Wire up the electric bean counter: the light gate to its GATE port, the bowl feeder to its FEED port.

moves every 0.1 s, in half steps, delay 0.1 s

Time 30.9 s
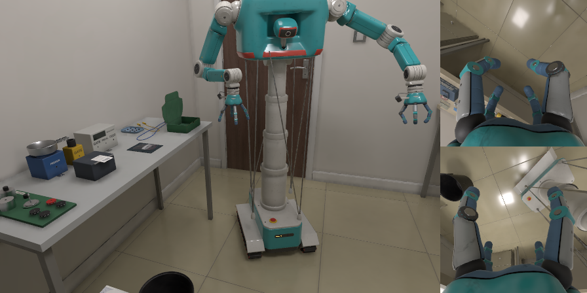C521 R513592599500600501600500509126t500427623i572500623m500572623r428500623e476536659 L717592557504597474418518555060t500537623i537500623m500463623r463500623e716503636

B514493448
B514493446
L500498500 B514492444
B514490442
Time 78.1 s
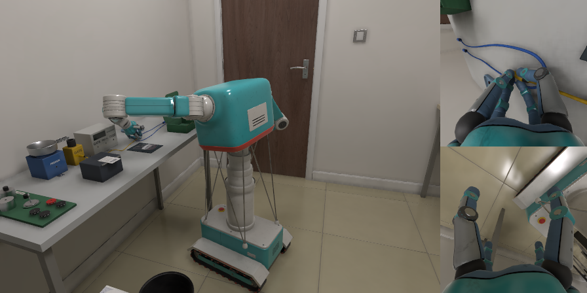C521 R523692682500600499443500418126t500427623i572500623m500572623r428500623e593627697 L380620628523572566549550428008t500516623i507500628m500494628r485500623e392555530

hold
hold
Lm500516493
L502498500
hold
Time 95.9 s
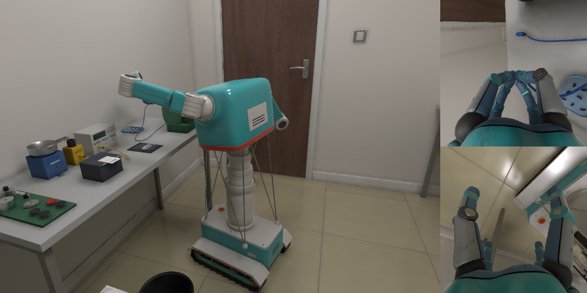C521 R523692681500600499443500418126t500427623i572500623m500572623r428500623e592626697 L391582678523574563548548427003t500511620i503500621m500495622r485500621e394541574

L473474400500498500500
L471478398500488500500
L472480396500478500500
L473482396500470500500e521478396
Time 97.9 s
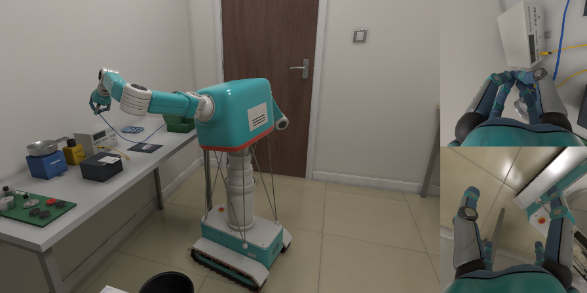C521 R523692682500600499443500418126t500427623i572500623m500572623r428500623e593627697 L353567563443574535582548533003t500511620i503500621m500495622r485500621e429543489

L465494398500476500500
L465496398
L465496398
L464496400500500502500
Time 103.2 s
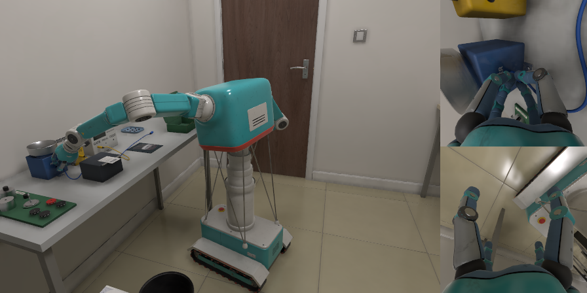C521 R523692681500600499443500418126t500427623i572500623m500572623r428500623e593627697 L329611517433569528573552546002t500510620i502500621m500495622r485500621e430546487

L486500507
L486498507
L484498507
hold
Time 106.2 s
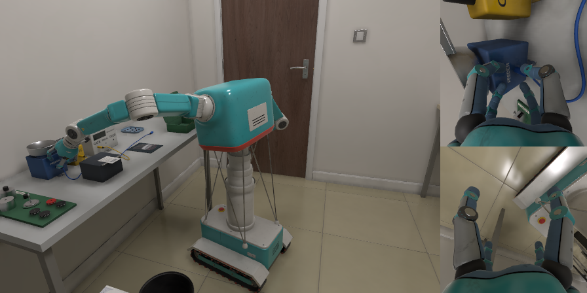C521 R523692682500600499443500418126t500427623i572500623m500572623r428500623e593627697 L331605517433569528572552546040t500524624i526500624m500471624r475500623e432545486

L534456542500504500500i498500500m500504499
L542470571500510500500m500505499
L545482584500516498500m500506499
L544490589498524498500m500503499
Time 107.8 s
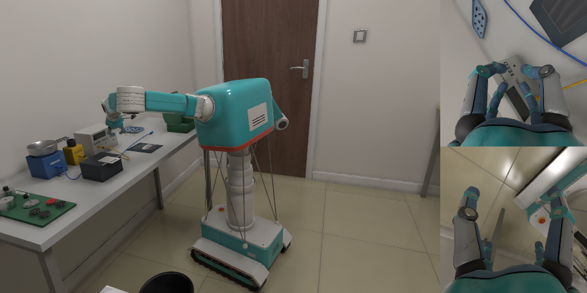C521 R523692682500600499443500418126t500427623i572500623m500572623r428500623e593627697 L369598591479572566582549472035t500524624i524500623m500476623r475500623e418541497

L544508591498536500500
L542510591498534500500e442492567
L542510591498534500500e445490572
L540510590498530500500e449494575
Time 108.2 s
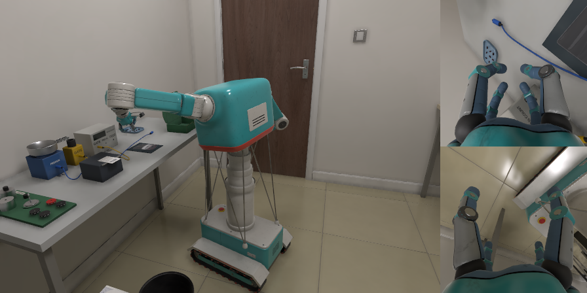C521 R523692682500600499443500418126t500427623i572500623m500572623r428500623e593626697 L378600609496573568574548453035t500524624i524500623m500476623r475500623e409540507

L539516584498526500500e453502574
L535514575500524500500e462502570
L530514568500520500500e468508565
L526512559500514500500e475506558
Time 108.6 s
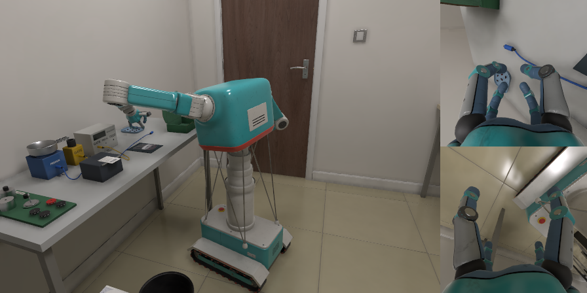C521 R523692681500600499443500418126t500427623i572500623m500572623r428500623e593627697 L386603626509574567563548438035t500524624i524500623m500476623r475500623e399540523

L522512548500510500500
L518508539
L514506530500502500500
L510504519
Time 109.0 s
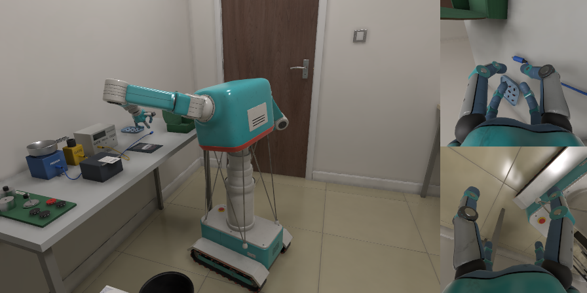C521 R523692682500600499443500418126t500427623i572500623m500572623r428500623e593627697 L391606637514574566558547434035t500524624i524500623m500476623r475500623e394541536

hold
hold
hold
hold
L502508509
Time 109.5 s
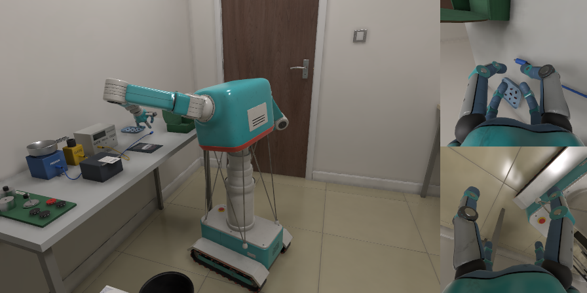C521 R523692682500600499443500418126t500427623i572500623m500572623r428500623e593627697 L391607638514574566558547434035t500524624i524500623m500476623r475500623e394541537

L504520519
L507528524
L507532524500498500500
L506532520
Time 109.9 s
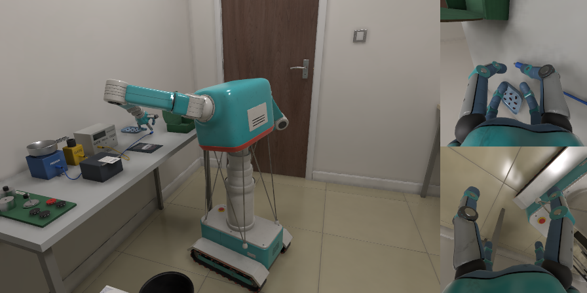C521 R523692682500600499443500418126t500427623i572500623m500572623r428500623e593627697 L392612642514574565559547434035t500524624i524500623m500476623r475500623e392542541

L503526513
L502520509
L501514504
L502506502
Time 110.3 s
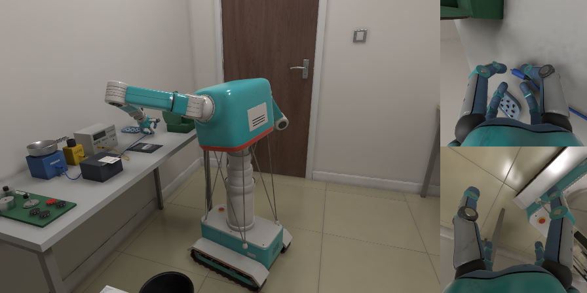C521 R523692682500600499443500418126t500427623i572500623m500572623r428500623e593627697 L393618645513574565559547434035t500524624i524500623m500476623r475500623e391545546

hold
hold
L500500498t500495500i495500500m500504500r505500500
L500502498t500494500i494500500m500505500
L500504500m500505500r506500500
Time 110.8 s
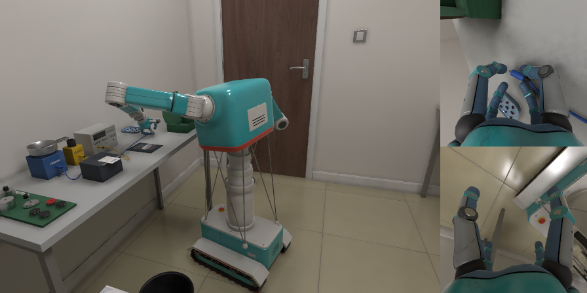C521 R523692682500600499443500418126t500427623i572500623m500572623r428500623e593627697 L393619645513574566559547434031t500521623i523500624m500477623r477500623e391546547

L502504500t500494500i494500500m500505500r506500500
L502504498t500495500i494500500m500505500r505500500
L502504498t500495500i494500500m500505500r503500500
Lt500501500i494500500m500505500r499500500
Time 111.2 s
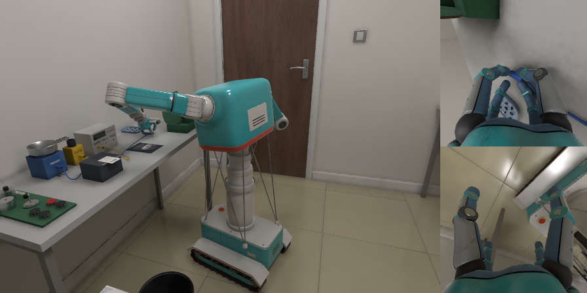C521 R523692682500600499443500418126t500427623i572500623m500572623r428500623e593627697 L393620645513574566559547435019t500515623i516500624m500483623r483500624e391546547

L502504500i494500500m500505500
Li494500500m500506500
Li493500499m500506500r499500500
L500502498i493500499m500506499
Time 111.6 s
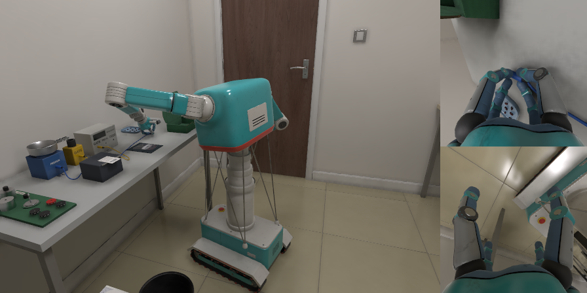C521 R523692682500600499443500418126t500427623i572500623m500572623r428500623e593627697 L393620646513574566559548435014t500515623i510500624m500488624r483500623e391546547

Li494500499m500506499
Lm500506499
Lt500500501i497500499m500505499
Lt500485492i477500483m500522484r521500488
Lt500472479i461500460m500537461r537500469
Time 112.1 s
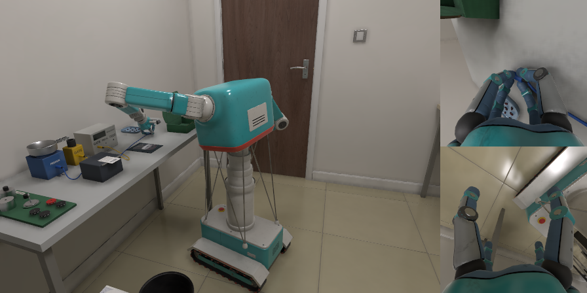C521 R523692682500600499443500418126t500427623i572500623m500572623r428500623e593627697 L393620646513574566559547435010t500515623i506500624m500492624r483500623e391546547

Lt500465467i457500439m500542441r544500451
Lt500468470i458500442m500541444r542500453
L500504498i460500444m500541446
Lt500470472r543500452
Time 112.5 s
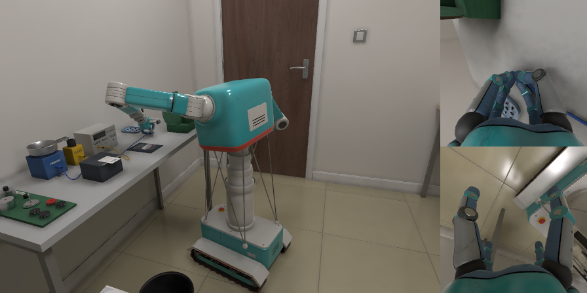C521 R523692682500600499443500418126t500427623i572500623m500572623r428500623e593627697 L393619646513574566559548435002t500510620i502500621m500494622r485500622e391546547

Li461500445
hold
hold
L501492496
L497478495
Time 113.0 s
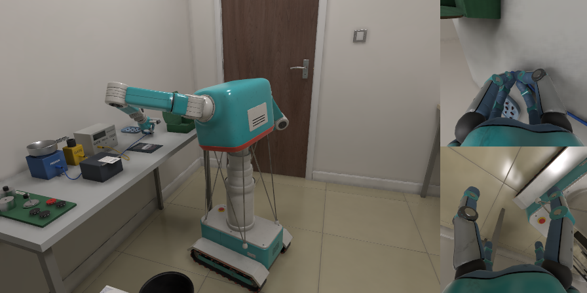C521 R523692682500600499443500418126t500427623i572500623m500572623r428500623e593627697 L393619645513574566559547435002t500510620i501500621m500494622r485500622e391546546

L493456494t500472474i462500449m500540450r542500456e507478487
L490440490t500476480i465500460m500537460r538500465
L482426480t500479483i467500465m500535465r536500470
L472420469500496500500
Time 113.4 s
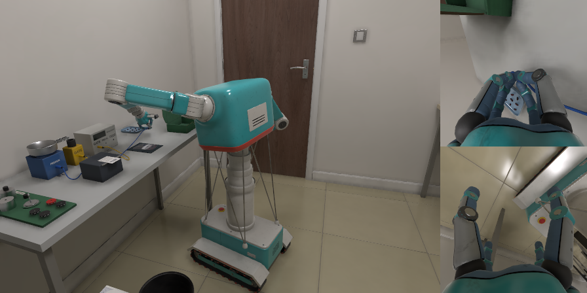C521 R523692682500600499443500418126t500427623i572500623m500572623r428500623e593627697 L390608643513574565559547434002t500510620i502500621m500494622r485500622e393542541

L465424454502480500500
L464434439502464500500
L466454431502452502500e540452437
L468472432502446502500
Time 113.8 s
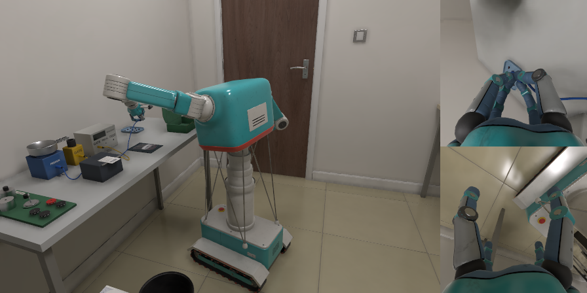C521 R523692682500600499443500418126t500427623i572500623m500572623r428500623e593627697 L383595633500574567570548447002t500510620i502500621m500494622r485500622e397536531

L473482435502446500500
L475490437502446500500
L477496438502446500500
L479498438502446500500
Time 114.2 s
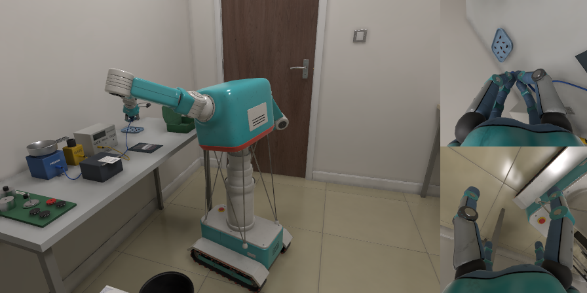C521 R523692682500600499443500418126t500427623i572500623m500572623r428500623e592626697 L376592617469573561585550484002t500510620i502500621m500494622r485500622e406531517

L477502438504444501500
L475506437504444501500
L475518437502446500500
L476530440502448500500
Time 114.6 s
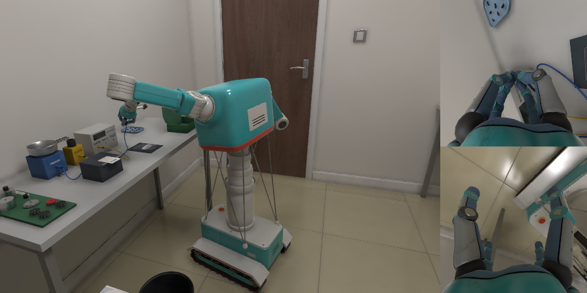C521 R523692682500600499443500418126t500427623i572500623m500572623r428500623e592626697 L370593604448571547585550517002t500510620i501500621m500494622r485500622e408533511

L482544453502456502500e490506508
L486554470502468502500e481508520
L489552485502482500500e481510520
L492546492e485512513
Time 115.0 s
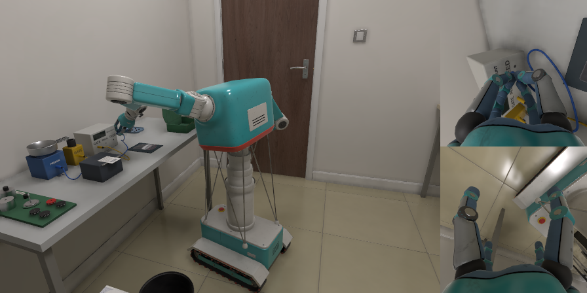C521 R523692682500600499443500418126t500427623i572500623m500572623r428500623e593627697 L366604595436570531576551541002t500510620i501500621m500494622r485500622e406536512

L493532496e490508510
L494522499
L498510500
hold
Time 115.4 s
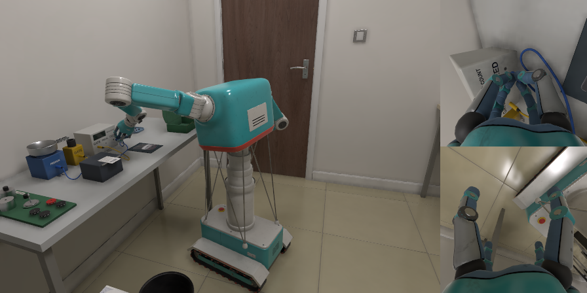C521 R523692682500600499443500418126t500427623i572500623m500572623r428500623e593627697 L364611594436570531575551542002t500510620i501500621m500494622r485500622e404538515

hold
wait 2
L499498504502502502500
L498500510503504507500
L496500509
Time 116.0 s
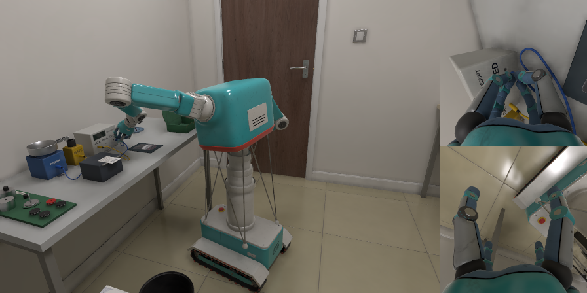C521 R523692682500600499443500418126t500427623i572500623m500572623r428500623e593627697 L364611595435568533575552541002t500510620i501500621m500494622r485500622e403538516

L493498505
L491496502
L493498503
L493498503
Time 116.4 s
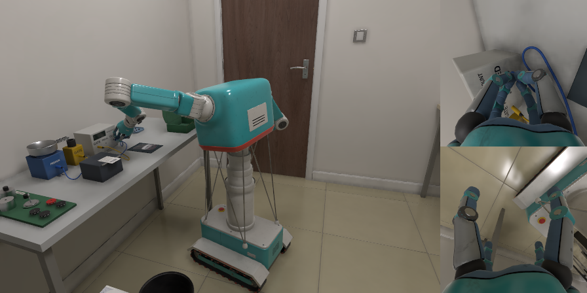C521 R523692682500600499443500418126t500427623i572500623m500572623r428500623e593627697 L362611596434568533575552541002t500510620i501500621m500494622r485500622e403538517

L491496502
L491496502
L491498502t500477481i466500462m500537462r537500467
L493498503t500474477i463500455m500539455r540500461
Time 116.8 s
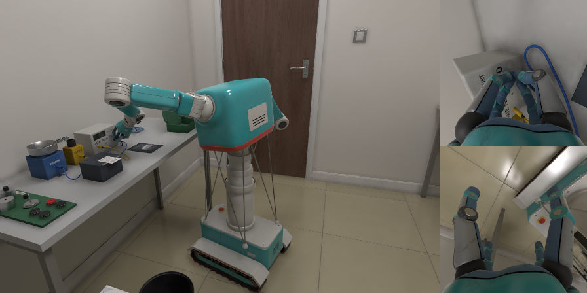C521 R523692682500600499443500418126t500427623i572500623m500572623r428500623e593627697 L361611597435568533575552541002t500510620i501500621m500494622r484500622e402538517

Lt500472474i462500449m500541449r542500455
Lt500471472i461500445m500541445r543500452
hold
Lm500541446
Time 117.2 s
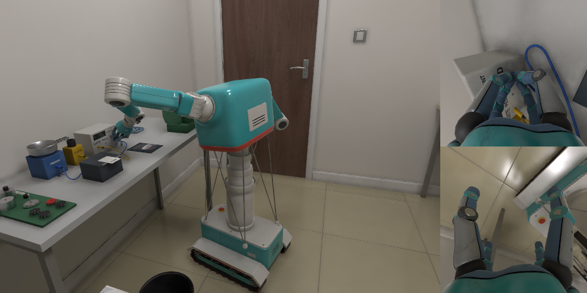C521 R523692682500600499443500418126t500427623i572500623m500572623r428500623e593627697 L361611597435568533575552541002t500509620i501500621m500494622r484500622e402538517

L494498501
L489498502
L487498503
L483498504
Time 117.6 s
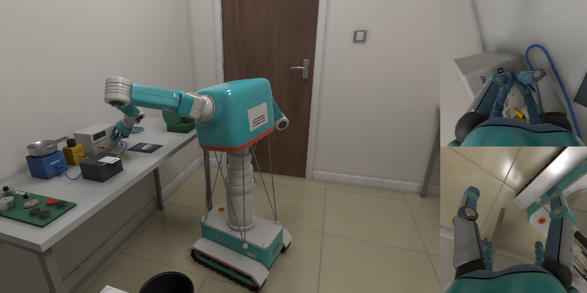C521 R523692681500600499443500418126t500427623i572500623m500572623r428500623e593627697 L361611597435568533575552541002t500509620i501500621m500494622r484500622e402538518

L483500504
L483500504
L485498503
hold
